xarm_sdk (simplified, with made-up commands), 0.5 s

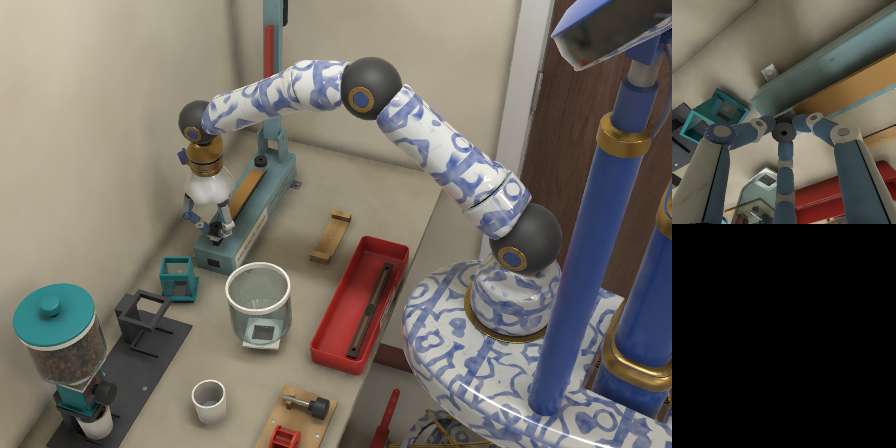R 630 88 886, 0 1 -100, -77 -64 0, 22, tips 0 -19 146, 17 9 146, -15 11 146. Base. Camera -165 931 2022, 37 -60 -71, -85 -52 -1
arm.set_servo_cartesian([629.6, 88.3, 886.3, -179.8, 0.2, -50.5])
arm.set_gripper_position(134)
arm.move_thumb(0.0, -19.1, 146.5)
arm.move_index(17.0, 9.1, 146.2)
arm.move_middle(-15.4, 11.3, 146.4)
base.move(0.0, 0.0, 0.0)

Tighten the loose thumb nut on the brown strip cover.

arm.set_servo_cartesian([629.5, 88.3, 886.8, -179.8, 0.2, -27.6])
arm.set_gripper_position(192)
arm.move_thumb(0.0, -25.1, 146.8)
arm.move_index(22.8, 12.6, 146.6)
arm.move_middle(-21.0, 14.3, 146.8)
base.move(-0.1, 0.1, 0.0)
